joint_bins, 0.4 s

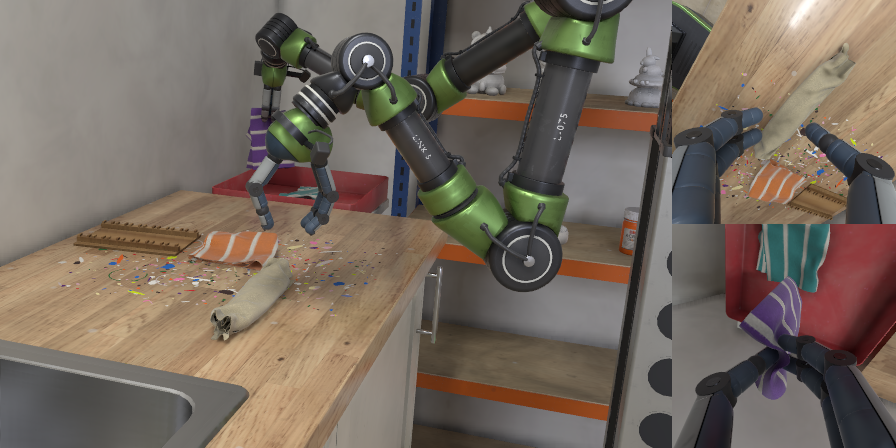R joints 7 47 68 -47 -81 -123, 765 -415 1074, 17 -25 -95, -33 90 -29, 0, tips 0 -13 145, 12 3 146, -12 2 147. L joints 19 1 142 -10 -99 -167, 429 350 1047, 10 0 -99, 81 58 8, 42, tips 0 30 145, 12 -29 147, -12 -29 147. Torso joints 647. Base. Camera 76 1323 1330, 27 -92 -27, -95 -29 5

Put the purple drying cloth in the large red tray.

138 136 105 116 134 147 1 128 128 128 128 128 128 128 128 128 128 128 128 128 128 128 85 128 128 128 128 128 128 128 128 128 128 128 128 128
